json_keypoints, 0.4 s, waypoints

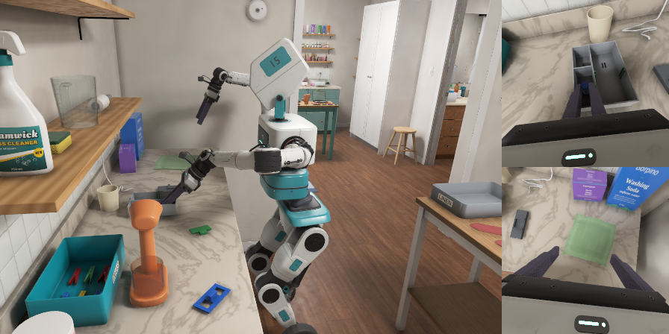R 410 -360 250, 45 0 -90, 0 -100 0, 128. L 584 221 43, 70 -4 -71, -6 -100 0, 18. Base. Camera 511 1524 666, -19 -92 -34, -98 19 2
{"right": {"points": [356.1, -359.9, 357.8, 409.6, -286.0, 250.4, 409.6, -434.0, 250.4]}, "left": {"points": [500.2, 226.2, 128.9, 583.1, 202.4, 43.3, 585.4, 240.1, 43.4]}, "base": [0.0, 0.0, 0.000]}

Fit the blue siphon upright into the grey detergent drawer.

{"right": {"points": [355.4, -360.3, 358.1, 409.0, -286.3, 250.7, 408.9, -434.3, 250.7]}, "left": {"points": [499.1, 227.0, 125.9, 583.2, 211.7, 41.0, 584.4, 231.8, 41.0]}}
